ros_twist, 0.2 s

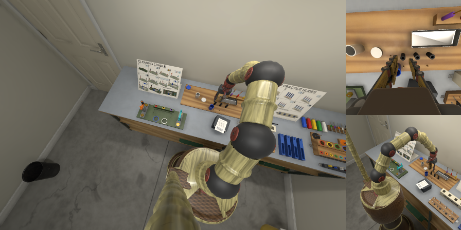R 674 -16 101, -1 1 -100, 4 -100 -1, 35. Base. Camera 38 208 1016, 37 12 -92, 31 -95 0

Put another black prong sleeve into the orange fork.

twist: {linear: {x: -0.002, y: 0.001, z: -0.010}, angular: {x: 0.00, y: 0.00, z: 0.00}}
gripper: {position: 0.035}
cmd_vel: {linear: {x: 0.000, y: 0.000}, angular: {z: 0.00}}
